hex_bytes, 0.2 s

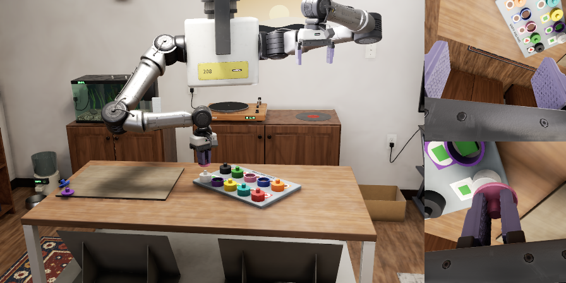R -51 588 1645, 0 100 1, -82 0 -57, 15. L 336 203 1526, 0 100 0, -100 0 -6, 94. Base. Camera 705, -1 30 95, 100 3 0

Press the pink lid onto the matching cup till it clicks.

9335EB8017ED8167C1E93800800800800800800000800800800
